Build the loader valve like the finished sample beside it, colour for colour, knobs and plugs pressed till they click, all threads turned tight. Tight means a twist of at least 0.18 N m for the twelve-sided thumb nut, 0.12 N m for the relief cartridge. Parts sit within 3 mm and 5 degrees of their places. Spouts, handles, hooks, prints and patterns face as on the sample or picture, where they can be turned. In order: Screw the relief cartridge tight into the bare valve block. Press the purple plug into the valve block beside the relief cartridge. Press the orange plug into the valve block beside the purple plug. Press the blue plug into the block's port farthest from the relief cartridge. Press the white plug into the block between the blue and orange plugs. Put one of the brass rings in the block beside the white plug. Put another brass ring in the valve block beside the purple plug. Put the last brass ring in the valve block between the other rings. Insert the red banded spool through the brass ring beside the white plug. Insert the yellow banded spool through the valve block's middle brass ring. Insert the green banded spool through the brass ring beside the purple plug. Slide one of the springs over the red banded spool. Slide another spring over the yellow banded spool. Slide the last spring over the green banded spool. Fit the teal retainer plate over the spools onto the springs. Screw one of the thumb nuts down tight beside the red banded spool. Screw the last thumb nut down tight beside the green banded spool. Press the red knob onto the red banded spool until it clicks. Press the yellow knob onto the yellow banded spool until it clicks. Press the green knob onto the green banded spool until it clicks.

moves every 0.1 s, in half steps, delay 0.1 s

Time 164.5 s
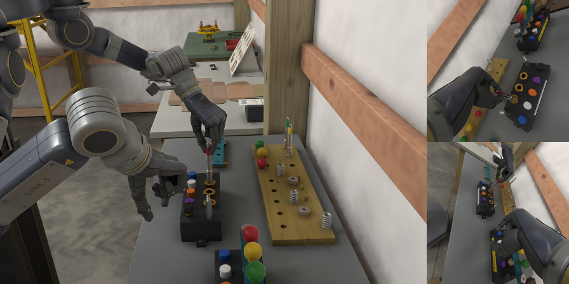C526 R471596389500600500547500588017t515524624i515569625m507543574r490540566l479539559e400589355 L491608468501600499421501561000t515462624i516441625m506456563r490458556l478459551e449575558

L498506500
hold
hold
hold
L496510502
L496522502
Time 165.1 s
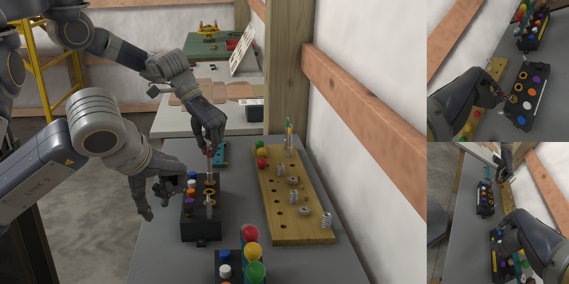C526 R471596389500600500547500588017t515524624i515569625m507543574r490540566l479539559e400589355 L491609468501600499421501561000t515462624i516441625m506456563r490458556l478459551e448576558

L498526502e492508502
L498526500e492508500
L498522500e492508500
L498516502
L498508502
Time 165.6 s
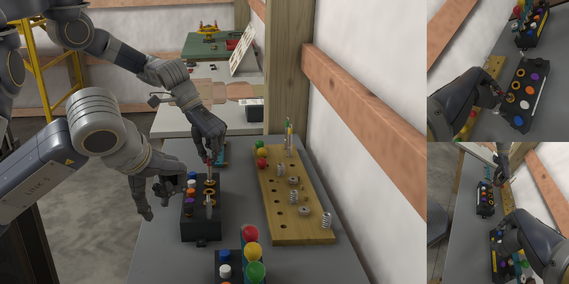C526 R471595389500600500547500588017t515524624i515569625m507543574r490540566l479539559e400589356 L491616468501600499421501561000t515462624i516441625m506456563r490458556l478459551e446579558

hold
hold
hold
Lt501493498i501507498
L498500502t499500500i500501500
Lt500502500i500499500
